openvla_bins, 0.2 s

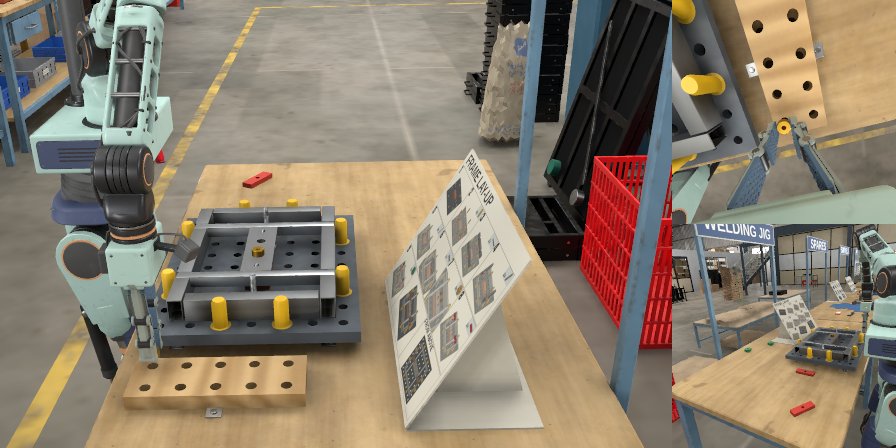R -281 180 1142, 2 91 42, 1 42 -91, 22. Base. Camera 1523, -2 -91 -42

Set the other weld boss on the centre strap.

134 97 130 128 128 128 20 128 128 128
